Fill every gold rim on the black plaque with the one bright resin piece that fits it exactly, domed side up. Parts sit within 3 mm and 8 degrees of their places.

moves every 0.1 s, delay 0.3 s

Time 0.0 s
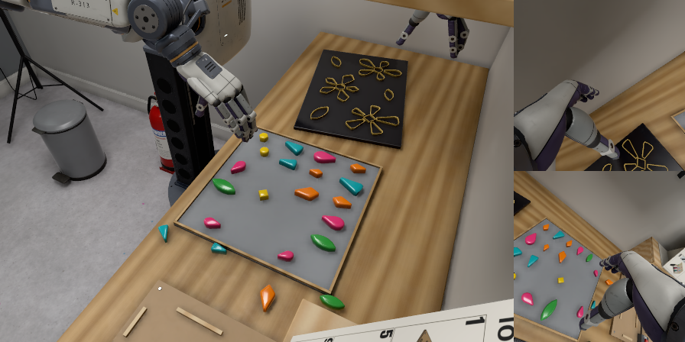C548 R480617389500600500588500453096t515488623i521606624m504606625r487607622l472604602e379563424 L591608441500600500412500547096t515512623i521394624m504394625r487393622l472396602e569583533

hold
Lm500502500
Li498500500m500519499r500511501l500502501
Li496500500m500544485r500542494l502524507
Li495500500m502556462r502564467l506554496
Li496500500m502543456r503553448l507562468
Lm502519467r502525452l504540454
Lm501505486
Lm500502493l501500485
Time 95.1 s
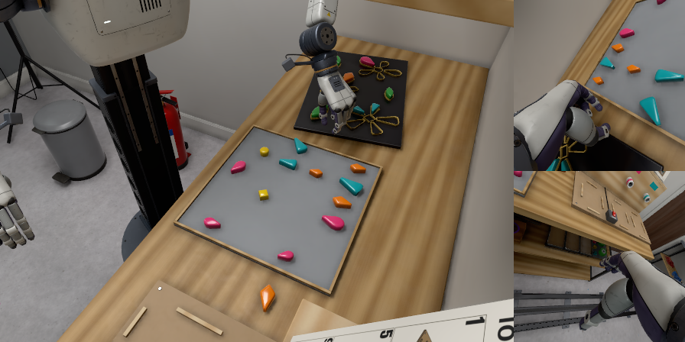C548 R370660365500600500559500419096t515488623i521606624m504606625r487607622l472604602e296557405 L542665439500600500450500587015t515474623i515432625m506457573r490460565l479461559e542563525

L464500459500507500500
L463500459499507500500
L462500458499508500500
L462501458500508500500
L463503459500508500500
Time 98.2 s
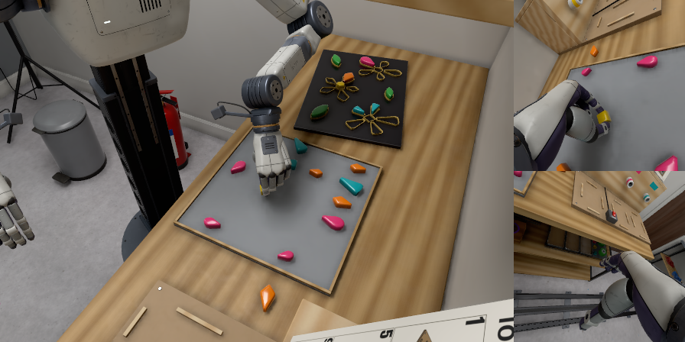C548 R370660365500600500559500419096t515488623i521606624m504606625r487607622l472604602e296557405 L500669393500600500485500599008t515470624i515439626m506456569r490460561l479460555e532619492

L551496524500518501500
L552498527501517501500m500500497l500499498
L551499529500517500500r499499498
L549500532500517500500
L547500534500517501500m500499499l500499499
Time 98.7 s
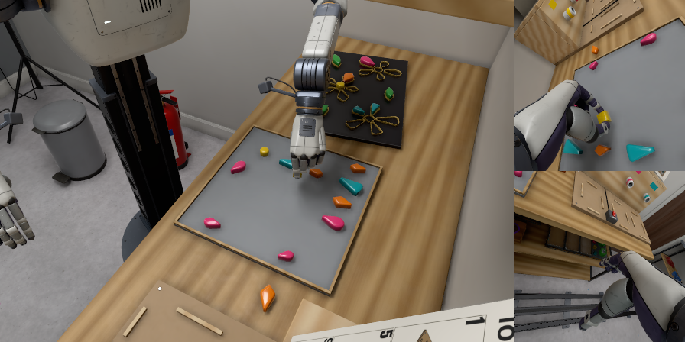C548 R370660365500600500559500419096t515488623i521606624m504606625r487607622l472604602e296557405 L522664402500600500515500599008t515470624i515439626m506456565r490459558l479459553e545598501

L545500536500518501500r500498499
L542500538500518500500
L539500540500518500500
L537499542500518500500
L535500545500518500500
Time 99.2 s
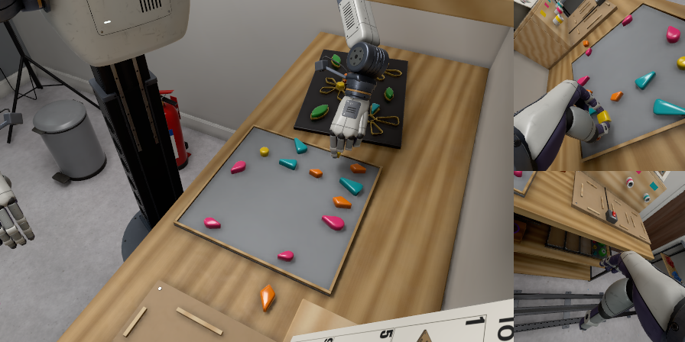C548 R370660365500600500559500419096t515488623i521606624m504606625r487607622l472604602e296557405 L547664419500600500544500590008t515470624i515439626m506455563r490458556l478458551e547582511

L534500547500518500500
L531502548500518500500
L529504548501518500500
L525507546501518500500
L520509542501517500500
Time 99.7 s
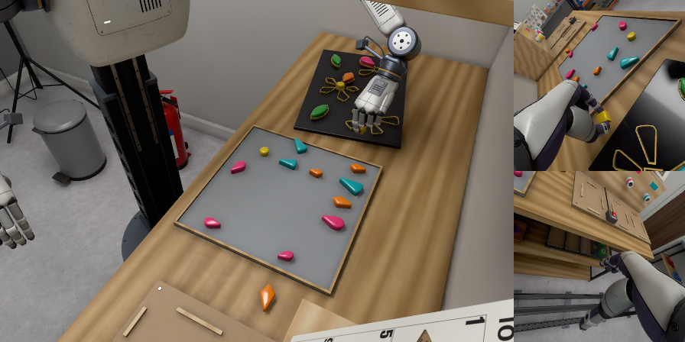C548 R370660365500600500559500419096t515488623i521606624m504606625r487607622l472604602e296557405 L566664441500600499570500572008t515470624i515439626m506455563r490457556l478458551e546578515

L514509532501515500500
L509508521501512500500
L504505510501507500500
L501502503
hold
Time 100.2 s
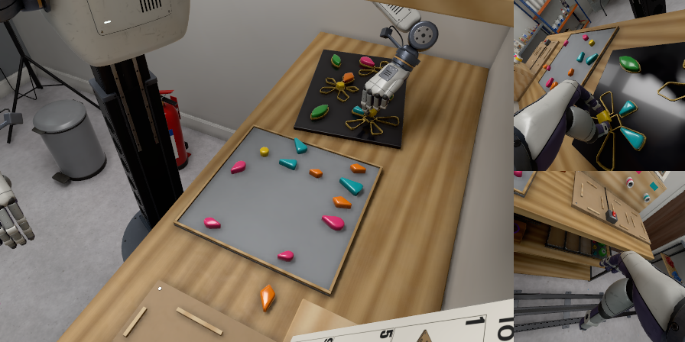C548 R370660365500600500559500419096t515488623i521606624m504606625r487607622l472604602e296557405 L577667461500600499587500549008t515470624i515439626m506455563r490457556l478458551e546580515

hold
hold
L499505499
L499509498e502502495
L499510499
L501508500
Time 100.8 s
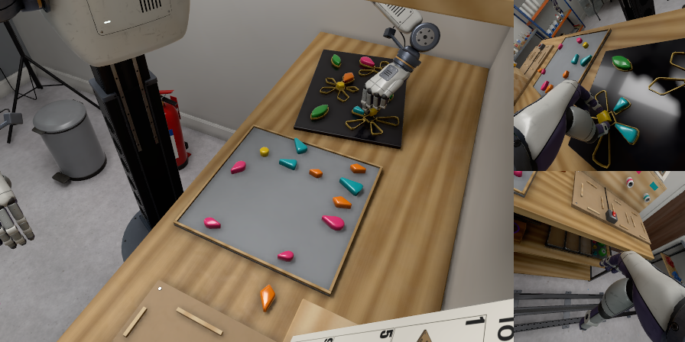C548 R370660365500600500559500419096t515488623i521606624m504606625r487607622l472604602e296557405 L577668463500600500589500546008t515470624i515439626m506455563r490457556l478458551e546581513

L500507501
L500505500
L500503500
L500503500t500494498i501507498
Lt500498499i500502499
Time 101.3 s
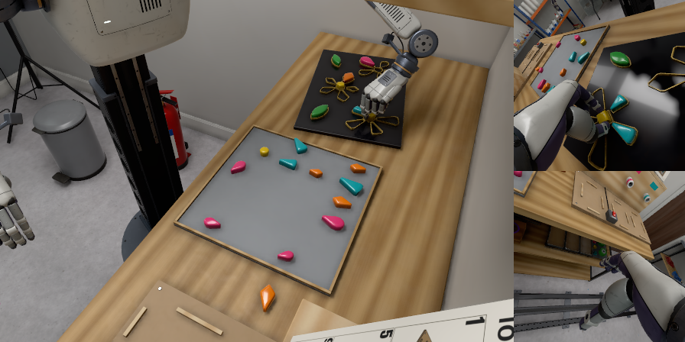C548 R370660365500600500559500419096t515488623i521606624m504606625r487607622l472604602e296557405 L577672462500600500589500546008t515470624i515439626m506455563r490457556l478458551e546583511

Lt500501500i500499500
Lt500503500i499496500
Lt500505500i499494500
Lt500505500i499491500m500500502r500502504l501502503
Lt500502500i499490500m500501507l500501503
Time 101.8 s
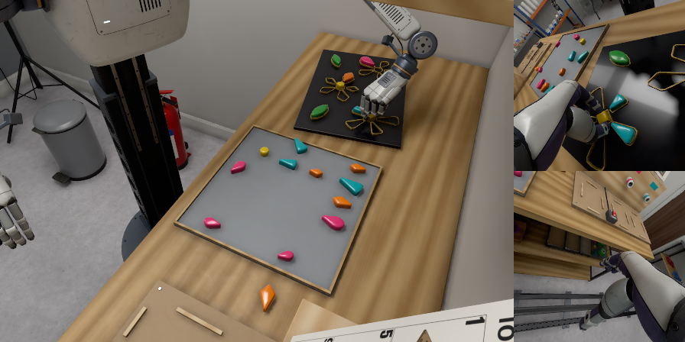C548 R370660365500600500559500419096t515488623i521606624m504606625r487607622l472604602e296557405 L577673462500600500589500546009t515471624i515439625m506455563r490457556l478458551e546583511

Li499490501m500501505r500502507l500501504
L498500499t500499500i499490501r500500504l500501502
L498495499t500499500i499490502m500501504r500500503l501503504
L498490498i499489502r500500502l501502503
L497485493500498500500i500493502r500500502l501501503
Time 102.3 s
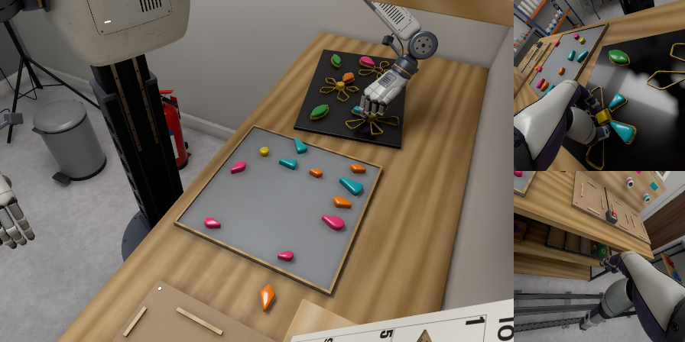C548 R370660365500600500559500419096t515488623i521606624m504606625r487607622l472604602e296557405 L578673462500600500589500546015t515476624i515436624m506457568r490459560l478459554e546583511

L495483486500496500500t500505500i500497500m500500502r500500502
L492485474500495500500i500500499m500499502r500500502
L488489462500494500500i500501499l500499501
L485494453500493500500r500501501
L483497449499493500500
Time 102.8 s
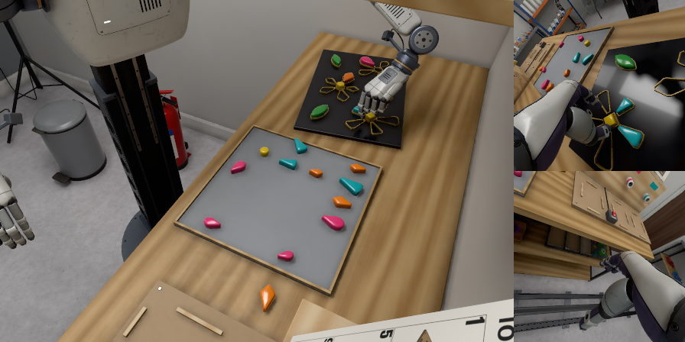C548 R370660365500600500559500419096t515488623i521606624m504606625r487607622l472604602e296557405 L576668460500600501588500548019t515476624i515425626m506458572r490459564l479462558e546580513

L483499449499493500500
L483499449500493500500
L483500449500493500500
L483500449499493500500e504512477
L483502449499493500500
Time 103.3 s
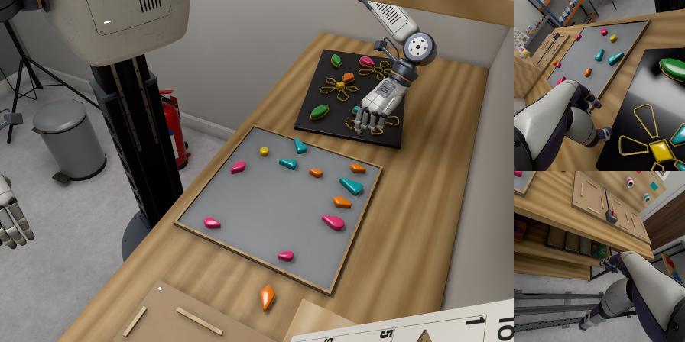C548 R370660365500600500559500419096t515488623i521606624m504606625r487607622l472604602e296557405 L568665437500600500582500558024t515480624i515426625m506457574r490460566l479461559e548584508

L483503450499494500500
L484506453500494500500
L486508458500493499500
L490508469499494499500
L493507480499496500500
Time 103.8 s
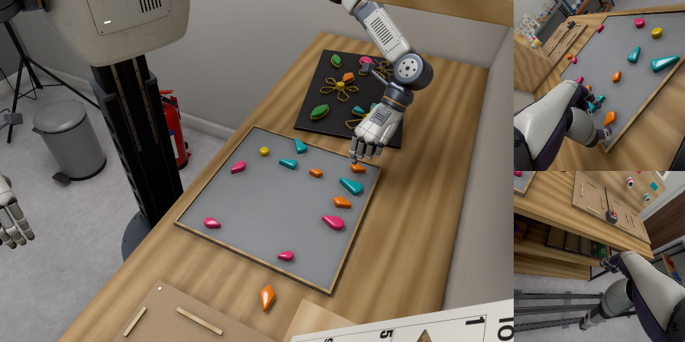C548 R370660365500600500559500419096t515488623i521606624m504606625r487607622l472604602e296557405 L559666411500600500574500567024t515480624i515426625m506457574r490460566l479461559e549592495

L497504491500497500500
hold
hold
hold
L499507500
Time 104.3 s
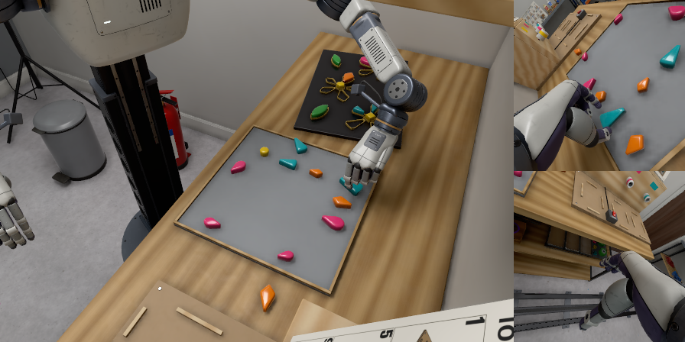C548 R370660365500600500559500419096t515488623i521606624m504606625r487607622l472604602e296557405 L554669397500600500568500573024t515480624i515426625m506457574r490460566l479461559e548597485

L499514500t500495500i500504500
L499515500
L500511500i500504500
L500506500t500496500i500504500
L500503500t500497500i500504500
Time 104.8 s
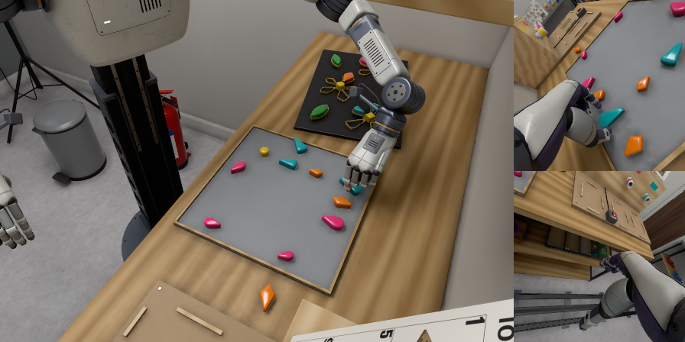C548 R370660365500600500559500419096t515488623i521606624m504606625r487607622l472604602e296557405 L554672396500600500568500574023t515479624i515426625m506457574r490460566l479461559e548598485

Lt500497500i500504500
L500499500t500496500i500504500
L500494500t500501500i500501500
L501487501t500496499i500504499m500500499r500500499l500500499e504491504
L504481506500497500500t500495499i501505499m500500497r500500497l500500497
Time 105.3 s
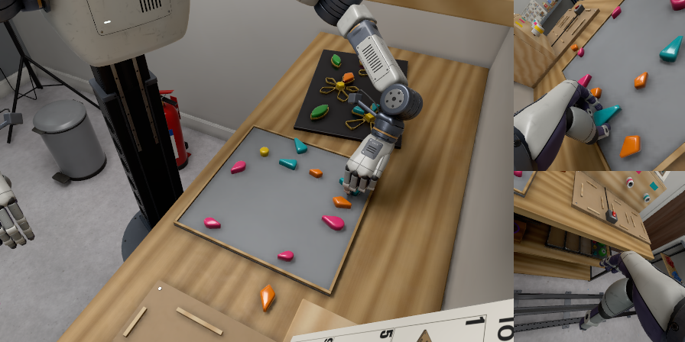C548 R370660365500600500559500419096t515488623i521606624m504606625r487607622l472604602e296557405 L554675396500600500567500574014t515473624i515432625m506457574r490460566l479461559e547600484

L508478513500494500500t501493499i501506499
L515481526500492500500m500500497r500500497
L521486537500490500500t500494499i500506499m500500497r500500497l501499498
L526492545500489500500t500493498i500507498m500500497l501499498
L529496548500489501500m500500497r500500497l501499498
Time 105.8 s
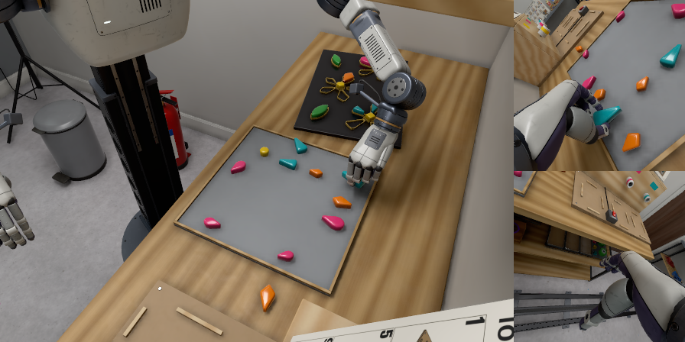C548 R370660365500600500559500419096t515488623i521606624m504606625r487607622l472604602e296557405 L555668399500600500564499576012t515472624i515433625m506457571r490460564l478461557e549595488

L529499550500490501500i501508498m500500497l500500498
L530500550500490500500m500500497r500499498
L529500550500490500500t500492498m500499498r500499498l500499498
L529500549500489500500m500499498
L529502550500489500500r500499499
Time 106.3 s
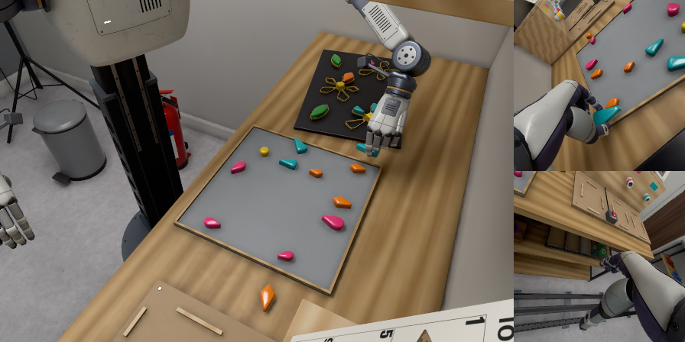C548 R370660365500600500559500419096t515488623i521606624m504606625r487607622l472604602e296557405 L569664421500600500550500587012t515472624i515434625m507456567r490460560l479460554e548586506

L529504549500489500500
L528507546500489500500t501492498i501508498m500500499r499499499l500500499e497487510
L524508540501490500500
L518508530501491499500t501491498i501509498r499499499
L511508520501493500500r500499499
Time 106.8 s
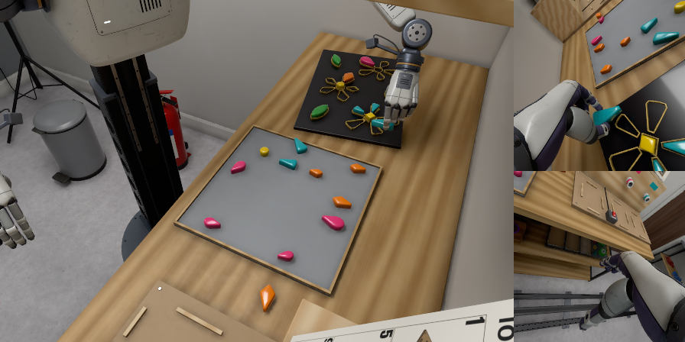C548 R370660365500600500559500419096t515488623i521606624m504606625r487607622l472604602e296557405 L584665446500600500532500595012t515472624i515434625m507455564r490459558l479459552e545577518

L505505510
L502502503500499500500
hold
hold
hold
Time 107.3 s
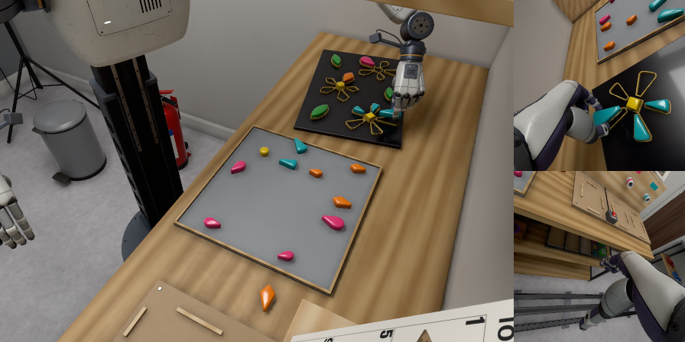C548 R370660365500600500559500419096t515488623i521606624m504606625r487607622l472604602e296557405 L592668460500600500519500598012t515472624i515434625m507456563r490457557l478459551e544575519

L499505500500499504500
L499509500500498508500
L500510499500499507500
L501508499
L500506500
L499505500
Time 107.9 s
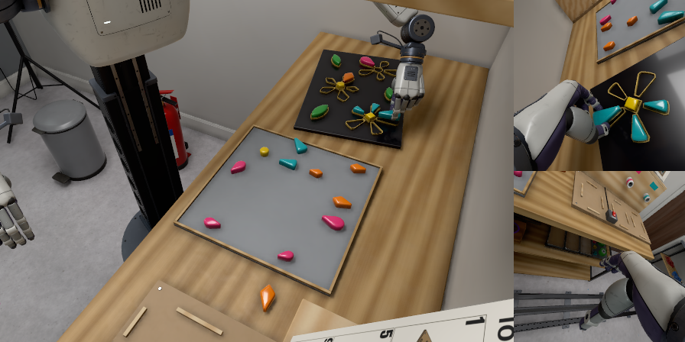C548 R370660365500600500559500419096t515488623i521606624m504606625r487607622l472604602e296557405 L592670460495600500517501598012t515472624i515434625m507456563r490457556l478459551e545578518

L500504500
L502503500t501494499i501507499
Lt500498500i500502500
Lt500501500i500499500
Lt500503500i500497500
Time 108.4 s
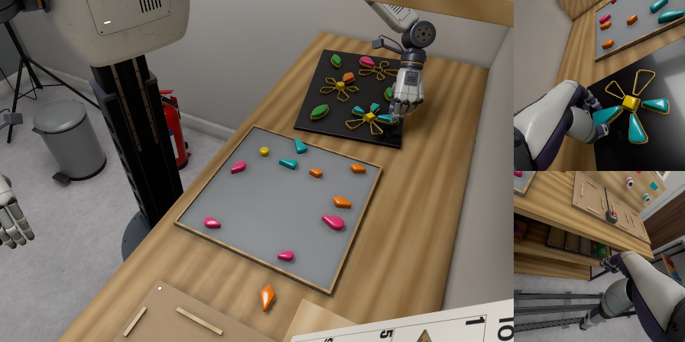C548 R370660365500600500559500419096t515488623i521606624m504606625r487607622l472604602e296557405 L592673460492600500517501598012t515472624i515434625m507456563r490457556l478459551e545582516

Lt500505500i500495500
hold
hold
Lm500500501r500500501l500500501
L500499499t500501500m500501505r500501502
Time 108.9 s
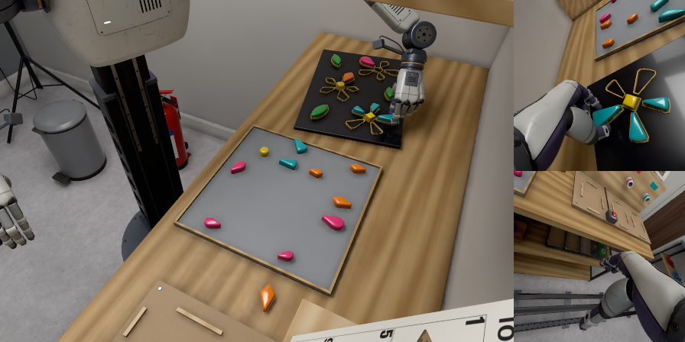C548 R370660365500600500559500419096t515488623i521606624m504606625r487607622l472604602e296557405 L593674460492600500517501598018t515475624i515430625m507456563r490457556l478459551e545582515

L500495499m500501507r500502506l500502505
L499490499500500499500m500501507r500501505l500501503
L497486497500501499500t500501500m500500506r500501503
L494485492500502499500i500501500m500500502r500500502l501501503
L489487484500503499500m500500502r500500502
L485489479500503499500m499500502r500500502l501501503
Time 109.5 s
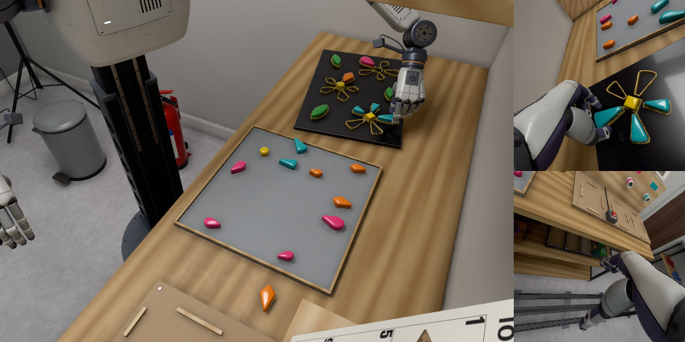C548 R370660365500600500559500419096t515488623i521606624m504606625r487607622l472604602e296557405 L592672459492600500517501598020t515478624i515428626m507457570r490459561l478460555e545581516

L481493474500503499500r500500502l500500502
L479495471500504499500r500500502
L477497467499504499500
L476498466499504499500
L475499466500504499500
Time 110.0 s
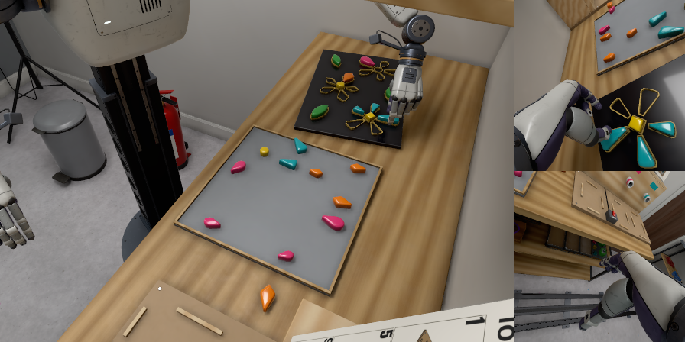C548 R370660365500600500559500419096t515488623i521606624m504606625r487607622l472604602e296557405 L586666451495600501522500598021t515478624i515428626m506457574r490459564l479461558e545576518

L475500466500504499500
L475500465499504499500e504508489
L476502466499504499500e504509487
L477504467500504499500
L478505469500503499500
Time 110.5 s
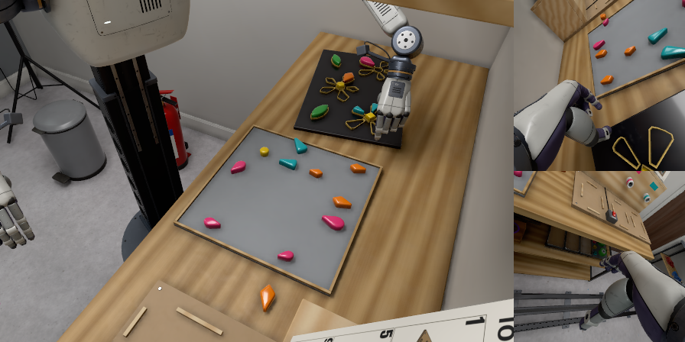C548 R370660365500600500559500419096t515488623i521606624m504606625r487607622l472604602e296557405 L574665434497600501529500596021t515478624i515428626m506457574r490459566l478461559e546579515

L480506473499503499500
L483506477499503499500
L487506483500503499500
L491505488500503499500
L495504494
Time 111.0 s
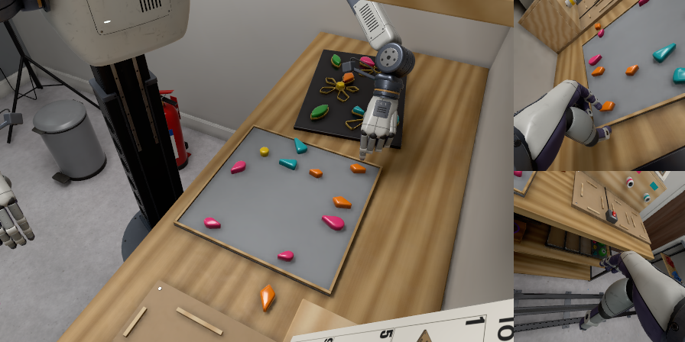C548 R370660365500600500559500419096t515488623i521606624m504606625r487607622l472604602e296557405 L562667418498600500535500594021t515478624i515428626m506457574r490459566l478461559e547585508

hold
L500500500
hold
hold
L500507500
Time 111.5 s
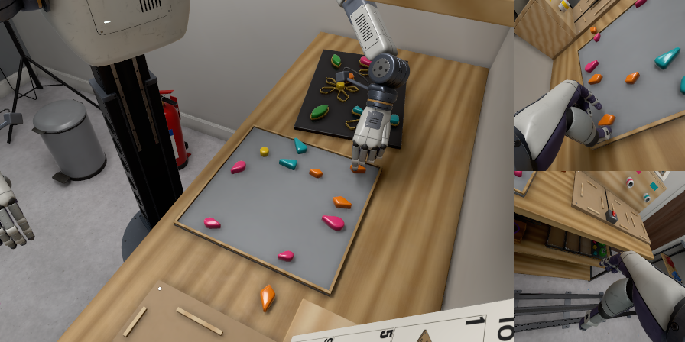C548 R370660365500600500559500419096t515488623i521606624m504606625r487607622l472604602e296557405 L558669413500600500539500592021t515478624i515428626m506457574r490459566l478461559e548588505

L500513500500501500500t500495500i500506500
L499514500
L500510500i500506500
L500506500t500496500i500506500
L500503500t500496500i501506500
Lt500496500i501507500
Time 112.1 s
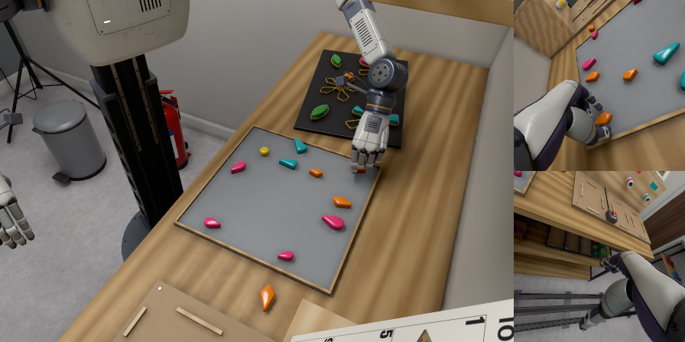C548 R370660365500600500559500419096t515488623i521606624m504606625r487607622l472604602e296557405 L558673413500600500539500592016t515475624i515432626m506457574r490459566l478461559e547590504

L500500500t500499500i500503499
L500494500t500495499i500507498m500500499r500500499
L501488501t501491498i501509497m501500497r500500497l501500497
L500481507500502500500t501490497
L499478516500505500500t501489497i502509497m500500497r500500497
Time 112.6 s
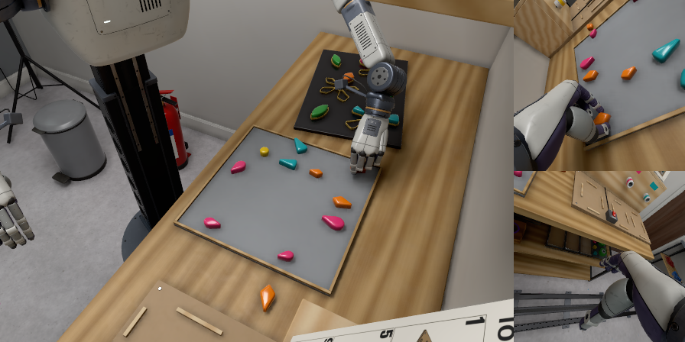C548 R370660365500600500559500419096t515488623i521606624m504606625r487607622l472604602e296557405 L557674413500600500539500592010t515472625i516438626m506457574r490459566l478461559e547591503

L499481530500507500500m500500497r500500497l501499498
L498487543500507500500t500491498i501510497m500500497l501499498
L498493553500508500500m500500497r500500497l500499498
L498496557500508500500
L498498559500508501500t501491498m500500497r500499497l500500498
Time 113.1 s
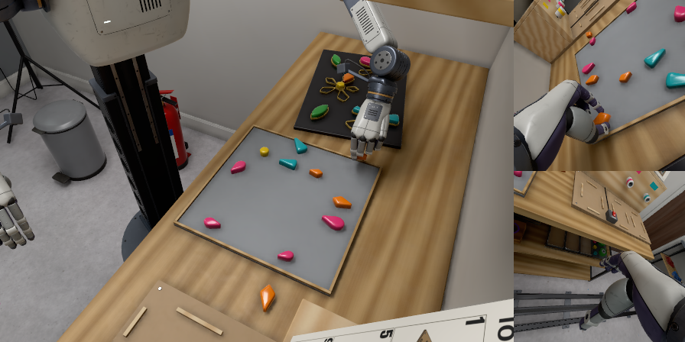C548 R370660365500600500559500419096t515488623i521606624m504606625r487607622l472604602e296557405 L558666419500600500545500590009t515471624i516438626m506457571r490459562l479461556e547584509

L497499558500508501500
L498500558500508500500m500500497r500499497l500499498
L498501559500508500500
L498501559501508500500m500500497r499499498l500499499
L498500559501508501500e492477509
